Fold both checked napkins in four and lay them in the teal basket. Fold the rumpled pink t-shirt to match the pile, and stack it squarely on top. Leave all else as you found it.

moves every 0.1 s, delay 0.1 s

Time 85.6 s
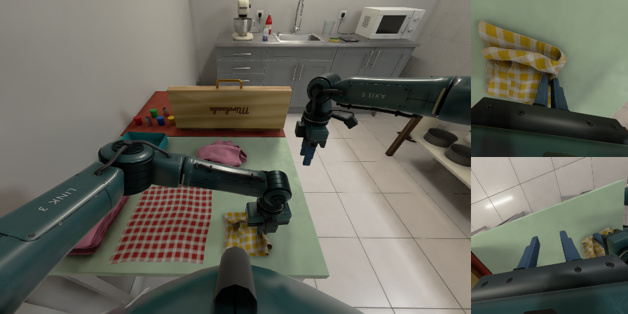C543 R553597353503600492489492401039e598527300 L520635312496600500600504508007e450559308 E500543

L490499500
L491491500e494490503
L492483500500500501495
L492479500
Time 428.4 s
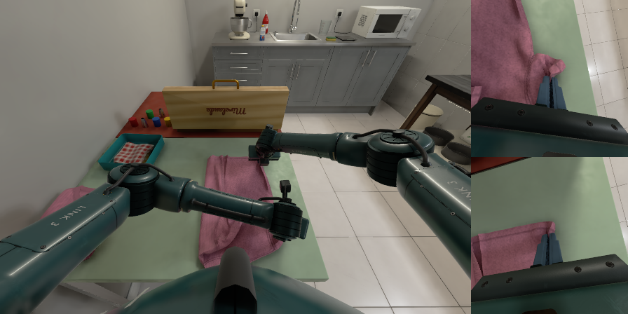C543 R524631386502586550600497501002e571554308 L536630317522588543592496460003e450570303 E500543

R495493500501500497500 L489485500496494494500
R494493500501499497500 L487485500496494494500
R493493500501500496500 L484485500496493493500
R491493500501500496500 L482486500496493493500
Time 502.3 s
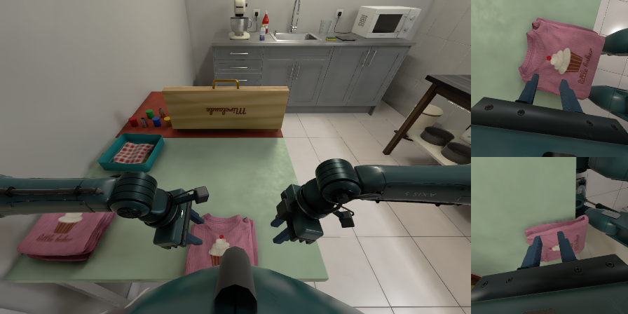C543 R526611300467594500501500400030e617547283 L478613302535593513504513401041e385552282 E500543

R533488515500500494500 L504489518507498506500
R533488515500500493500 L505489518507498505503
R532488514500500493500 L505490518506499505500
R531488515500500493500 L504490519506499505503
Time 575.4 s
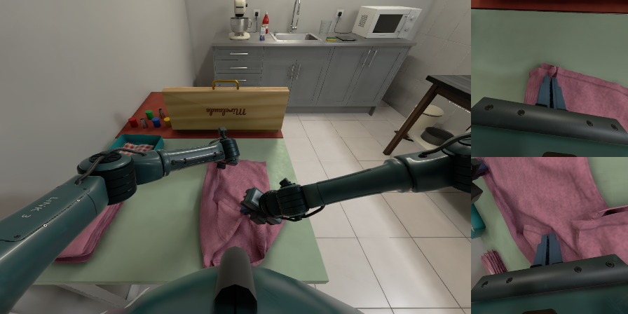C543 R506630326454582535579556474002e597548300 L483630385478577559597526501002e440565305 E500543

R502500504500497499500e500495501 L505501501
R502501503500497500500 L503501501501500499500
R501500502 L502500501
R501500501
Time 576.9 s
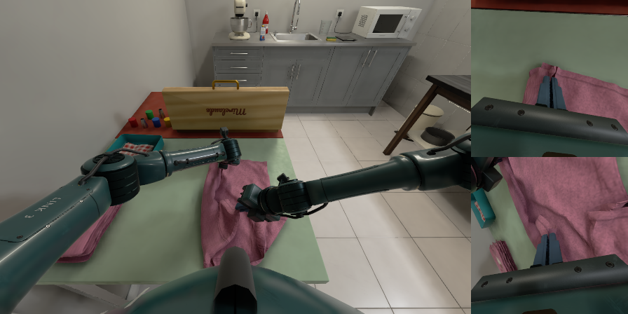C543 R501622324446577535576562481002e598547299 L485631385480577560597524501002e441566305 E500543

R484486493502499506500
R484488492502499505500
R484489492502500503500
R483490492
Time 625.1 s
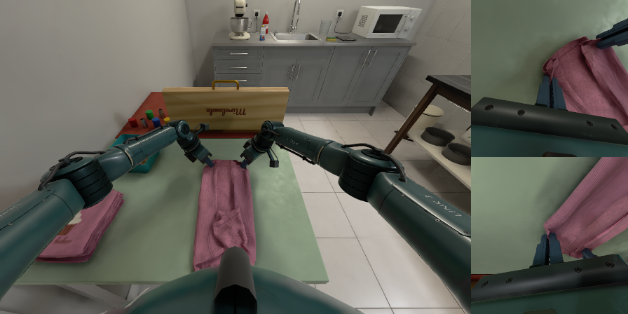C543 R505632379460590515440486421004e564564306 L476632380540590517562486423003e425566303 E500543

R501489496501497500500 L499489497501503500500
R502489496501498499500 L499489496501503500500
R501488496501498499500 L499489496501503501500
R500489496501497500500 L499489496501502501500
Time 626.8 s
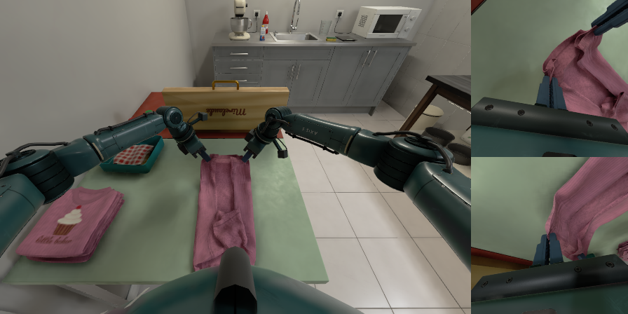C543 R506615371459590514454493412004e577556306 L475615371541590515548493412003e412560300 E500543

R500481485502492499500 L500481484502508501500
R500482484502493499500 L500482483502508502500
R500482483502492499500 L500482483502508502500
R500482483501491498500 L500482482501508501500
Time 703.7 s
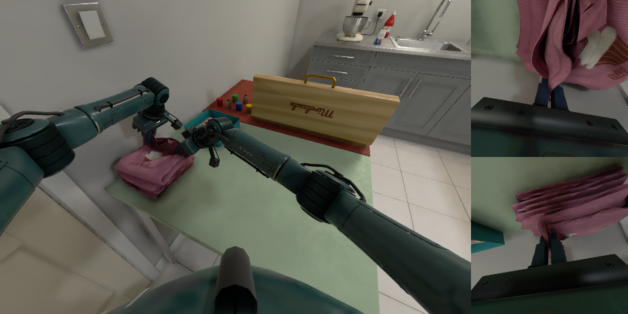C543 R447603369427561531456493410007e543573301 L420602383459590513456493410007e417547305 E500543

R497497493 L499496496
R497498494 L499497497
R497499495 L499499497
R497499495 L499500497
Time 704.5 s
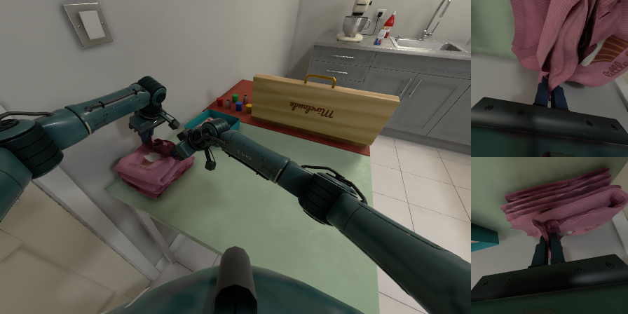C543 R444601364427561531456493410007e545575301 L419601380459590513456493410007e413547304 E500543

L499500499
hold
hold
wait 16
R497490494500500499500 L497490493501500499500
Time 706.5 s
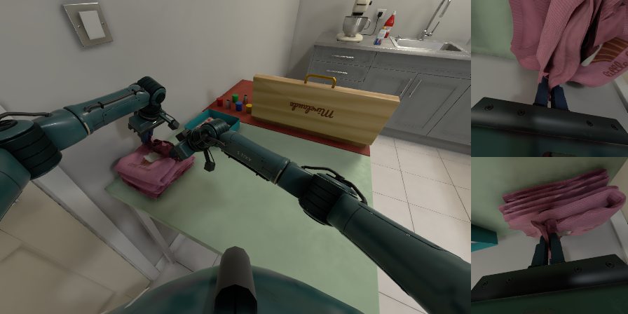C543 R444601363427561531456493410007e545575301 L419601380459590513456493410007e412547304 E500543

R494480489501500499500 L493480486e476487489
R492475486502500499500 L491475483502500499500e473485487
R493477486502500499500 L492478484502500499500e477490488
R493478487502500499500 L493479485502500499500
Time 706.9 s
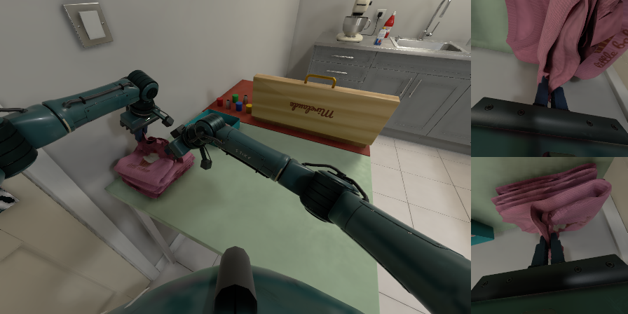C543 R442595359428562532456495410007e545573302 L417594375460590515456495410007e404543300 E500543

R493479487502500499500 L492479485502500499500
R493480486502500499500 L492480484501500499500
R493481486502500499500 L492481485501500499500
R492482485 L493482485501500499500
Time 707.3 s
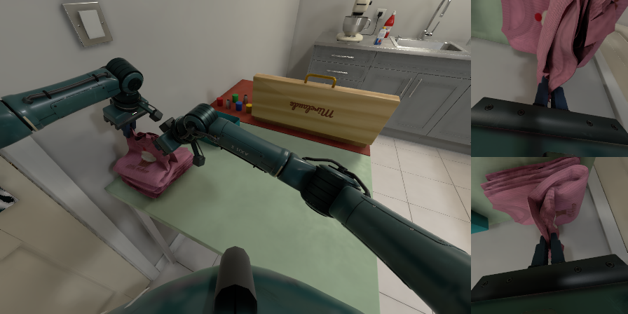C543 R440586354429562534456499410007e545571303 L413586369461591518456499410007e396540294 E500543

R492482485501500500500 L493483484
R492482485501500500500 L492483484501500500500
R492483484501500500500 L492483484
R492485484501500499500e492497499 L492484484
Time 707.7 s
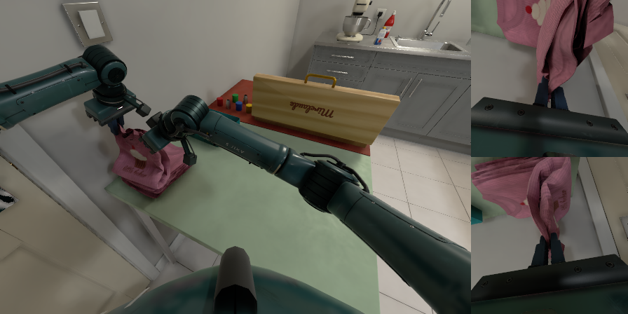C543 R436578347429561535456501410007e544568304 L410578362462591520456501410007e389537289 E500543

R492485485 L493486485500500499500
R493487487501500500500 L493487487501500499500
R494489489501500500500 L494489488
R494491490 L495491490
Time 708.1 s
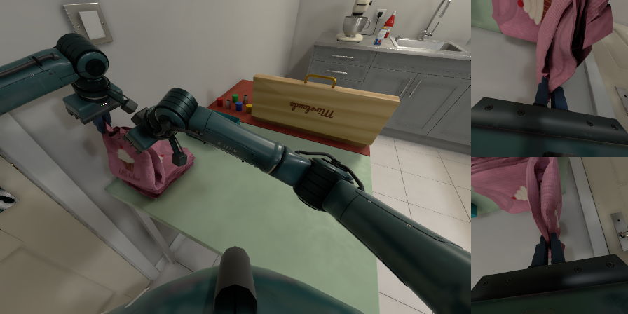C543 R433572341430562536456503410007e541567304 L407572356463591521456503410007e384536284 E500543

R495492491 L495493491
R496494492 L496494492
R497494493 L497494493
R497495494 L498495495
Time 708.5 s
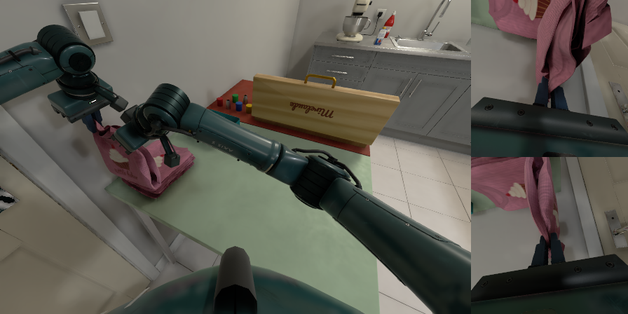C543 R431569337430561536456503410007e539565304 L405569352463590521456503410007e382535280 E500543

R498497496 L498497496
R499500498 L499500498
R500503500 L499503499
R500506500 L500506500
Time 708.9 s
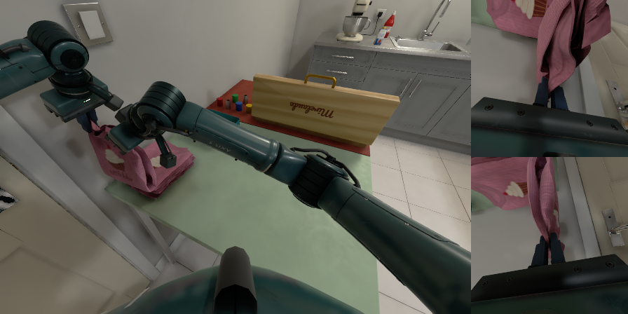C543 R430568335430561536456503410007e538565304 L404568350463591521456503410007e381534279 E500543

R500507500 L500507500
R500508500 L500507500
R500508501 L500507500
R502507503 L501507503
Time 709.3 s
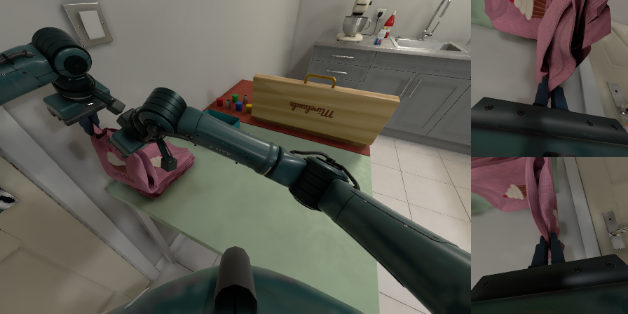C543 R430570335430561536456503410007e538566303 L404570350463591521456503410007e380535279 E500543

R503505506 L503506506
R505505510 L505506510
R507505513499500500500 L507505513499500500500
R508506514 L507505514
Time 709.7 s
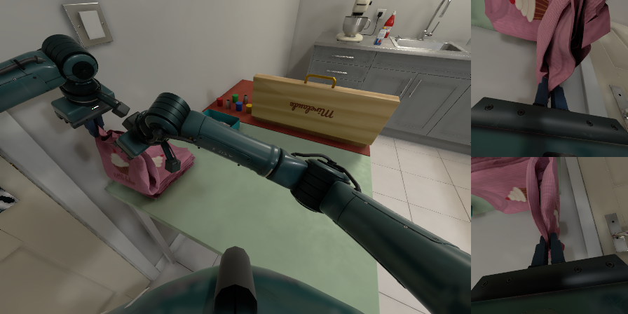C543 R431573337430561536456503410007e539567303 L405573352463591521456503410007e382536281 E500543

R507506514499500501500 L507506514499500501500
R506506512 L506507512
R506507511 L506508511
R506508511 L506508511
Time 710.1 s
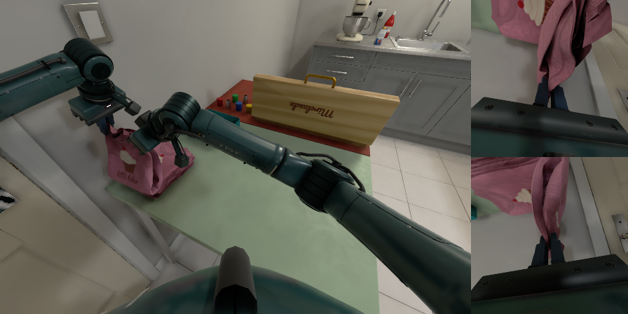C543 R434575343429561535456502410007e542568303 L408575358463591520456502410007e386537286 E500543

R505509510499500500500 L505508511
R505509510 L505509511499500501500
R505509510 L505509510
R506510510 L506510510
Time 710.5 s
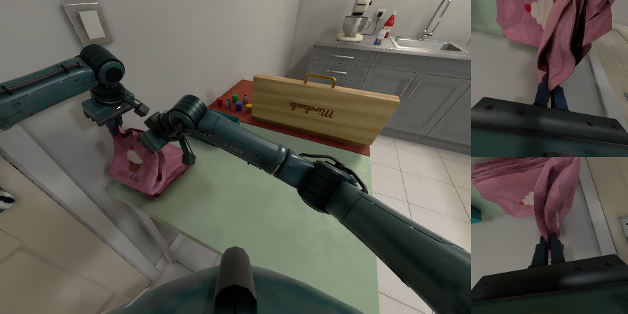C543 R436579348429562535456501410007e543569303 L410579363462590519456501410007e390538289 E500543

R505510510499501501500 L505510509
R503507506 L503507506
hold
hold
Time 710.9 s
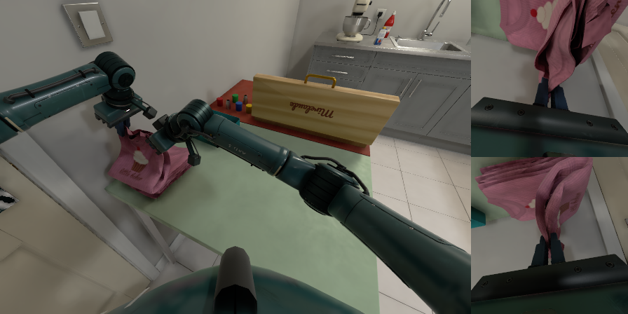C543 R438583351429561535456500410007e544570303 L412583366462590519456500410007e393540292 E500543

hold
L500500500499500500500
hold
L500499500
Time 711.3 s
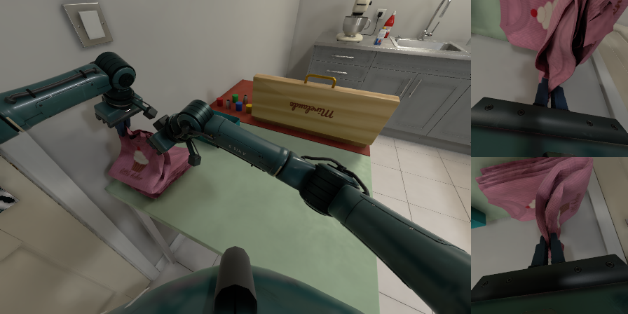C543 R438583351429561535456500410007e545570303 L412583367462591519456500410007e393540292 E500543

R501501501 L500501501e500496500
R502506505 L502506505
R504510508 L504510509
R505512508499499500500 L505512510
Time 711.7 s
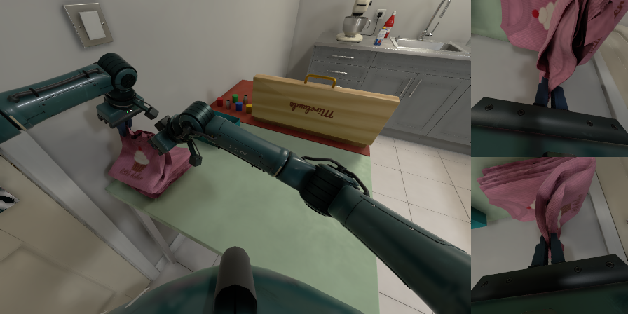C543 R439584353429561535456500410007e545571303 L413584368462591519456500410007e394539293 E500543

R505512508 L505511510499500501500
R504511508 L505511509
R504511508 L505511509
R504511508499501501500 L504511508
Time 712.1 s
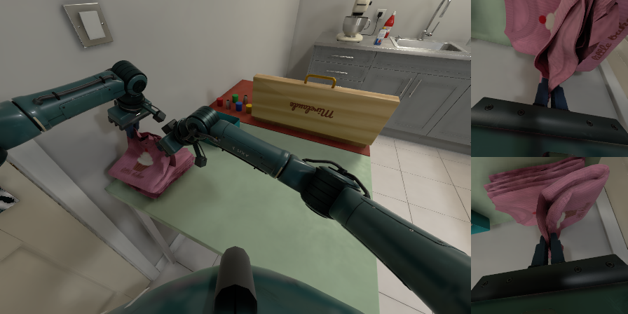C543 R441589356429562534456499410007e545572302 L415589372461590518456499410007e398541296 E500543

R504511508 L504511508499500500500
R504511507499500501500 L504511508498500501500
R504511507498500501500 L504511508
R504511507498500501500 L504511507498500501500
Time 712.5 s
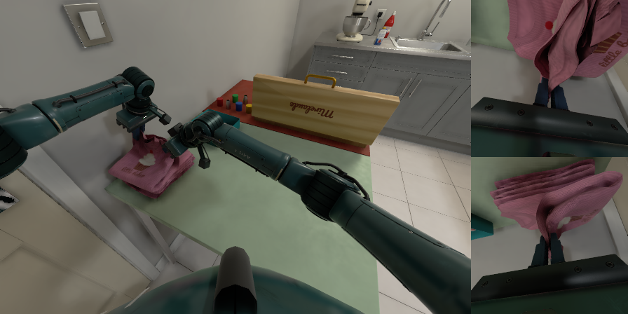C543 R442594359428561533456497410007e546573302 L417594376461590516456497410007e403543299 E500543

R503511507498500501500 L503511507498500501500
R503510507498500501500 L504511507
R503511507498500501500 L503511507498500501500
R503511507 L503511507
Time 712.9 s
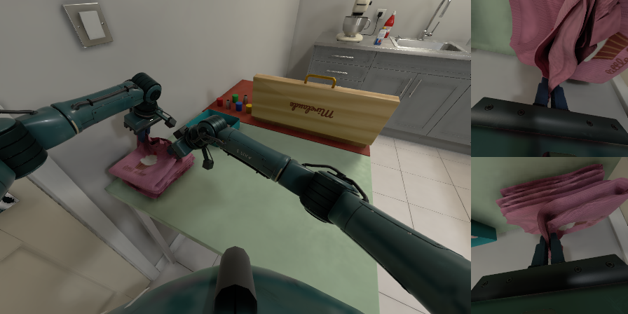C543 R444599363428561532456494410007e545574301 L418599379460590514456495410007e408545302 E500543

R503511506498500501500 L503511507498500501500
R503511506498500501500 L502511506498500501500
R503509505 L502509505
R502505503499500500500 L502505503
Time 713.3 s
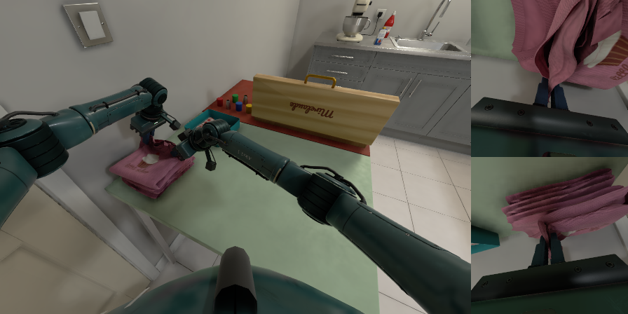C543 R445603365427561530456492411007e544574301 L419603381459590512457492410007e414547304 E500543

hold
hold
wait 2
R501502501 L502501501
R503503501501500500500 L503502502
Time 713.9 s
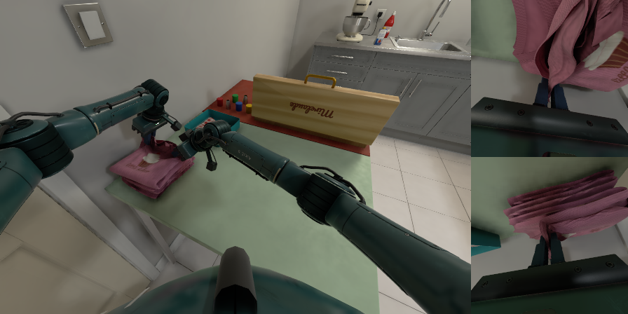C543 R445604366427561530456491411007e544574301 L420604382459590512456492410007e416548305 E500543

R504503501 L504503503
R503503501501500499510 L504502503501500499505
R502502502501500499500 L503501503502500499500
R501501503501500499503 L502501503502500499506
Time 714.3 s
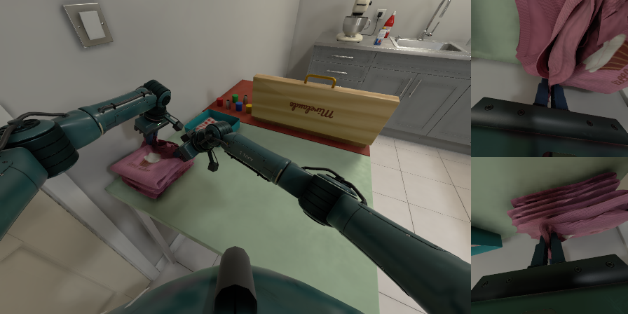C543 R446605366427561531456493410013e545575300 L421605383459590512456493410010e418548306 E500543

R502499504502500499500 L501500503
R502499503502500499508 L501500503501500500508
R502500503 L502500504502500499500
R501500504501500499510 L502500504502500499508
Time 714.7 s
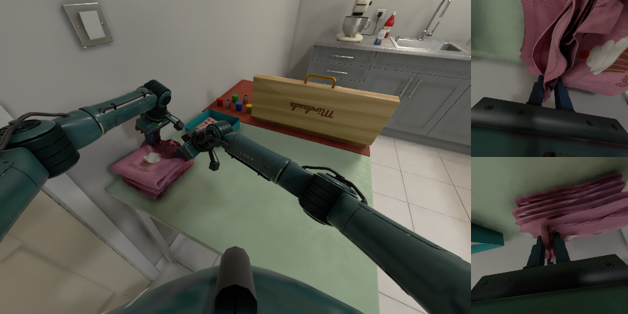C543 R447605368428561532456496410022e545575301 L422605384460590514456495410024e418548306 E500543

R501500504502500499500 L502500504
R502500504502500499500 L502500504502501499500
R503500505502500499500 L503500505503501499500
R503500506503500498500 L502500505503500499500
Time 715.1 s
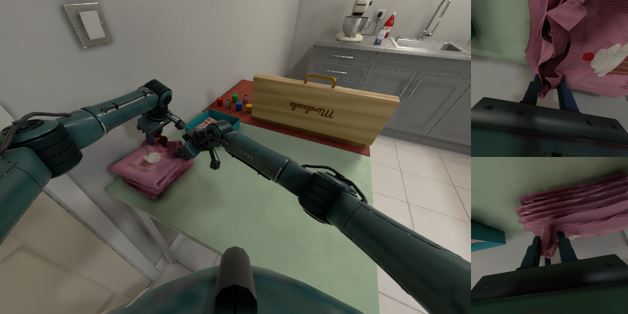C543 R448605369429562534456498410032e544574301 L423605386461591517456498410032e419548306 E500543

R503500506504500498500 L504500507504500498500
R504499507504500498503 L503500507504500498503
R504499507504500498500 L503500507504500498500
R504499507504500498500 L504499507504500498504
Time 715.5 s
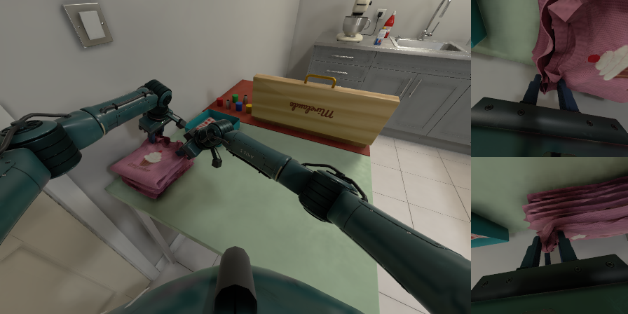C543 R449605372430562537456504410035e545573301 L424605389463590522456504410032e419548306 E500543

R504499506504500498500 L504499506503500498500
R504499506503500499500 L503498505503500498500
R504497504503500499500 L503497504503500498500
R506493503503500498504 L504494503503500499500
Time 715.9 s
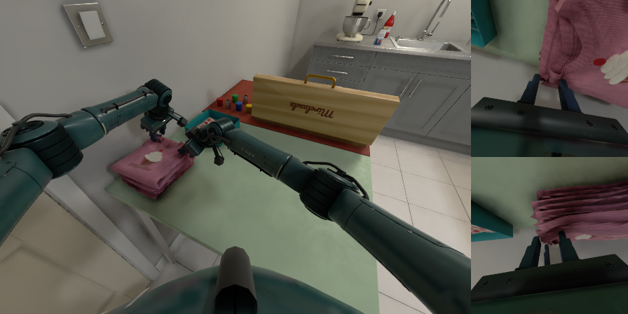C543 R451604375432561540456510411035e545572302 L426604391466590526456510411036e419549306 E500543

R508488500503500498500 L506489503503500499500
R511486499503500499500 L507485502503500499504
R512484498503500499500 L506483501503500498500
R512483497503500499500 L506483499503500498500
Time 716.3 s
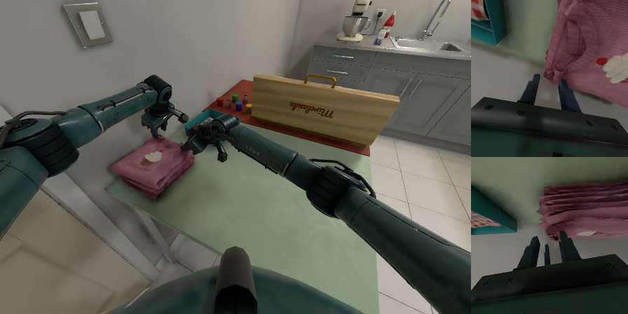C543 R454600375433561543456515411039e549572303 L428600392468590530456514411040e418547306 E500543

R511483494 L505483497
R510484491 L505484494e493490498
R510484488 L504484491
R510483485 L502483488
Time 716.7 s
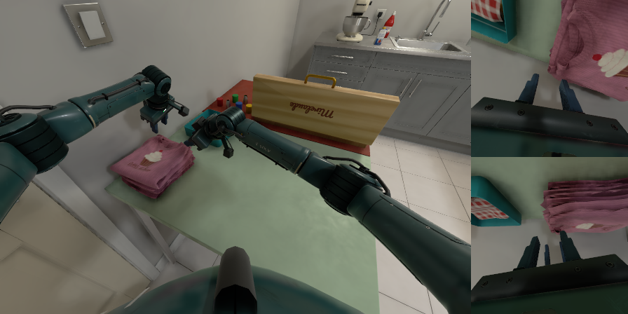C543 R459593372434560544457517412039e556571304 L430593391469589533456517412040e415544305 E500543

R509482482 L502483485
R509482479 L501482483
R509481476e514503497 L501482481
R508482476 L501482480
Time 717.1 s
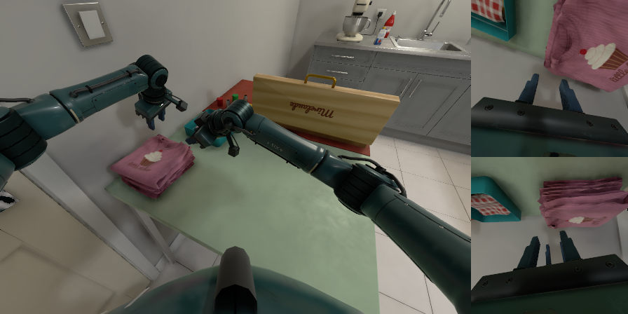C543 R463586365434560544457517412039e564571303 L431586385469589533456517412040e409541302 E500543

R505489485500500499500 L500488487
hold
R499500500 L500501500500500500500
hold
